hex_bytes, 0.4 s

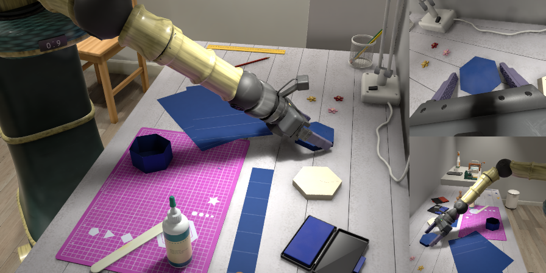R 215 618 836, 74 64 20, 27 0 -96, 96. Camera 1311, -3 59 80, 100 6 0

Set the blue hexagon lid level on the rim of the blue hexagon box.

7F77F4806800800800279
